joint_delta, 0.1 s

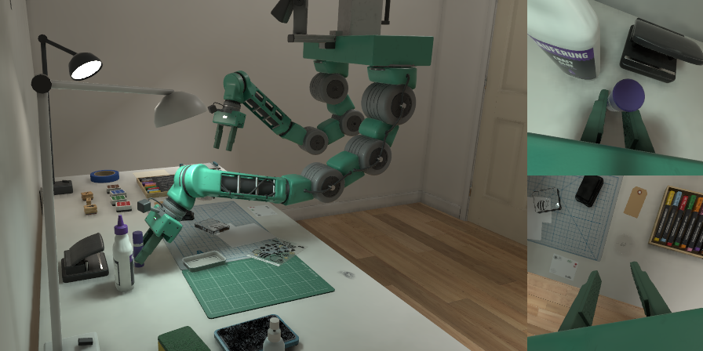R joints -5 -34 87 80 128 153 87, 427 -154 929, 26 22 -94, 64 -77 0, 48. L joints 11 22 31 49 157 73 163, 728 382 776, 62 16 -77, 24 -97 0, 23. Torso joints 234. Base. Camera 682 1486 1298, -23 -93 -27, -97 24 2

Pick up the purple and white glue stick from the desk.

R500499500501500500500500 L508415569581500594408491 B500500500
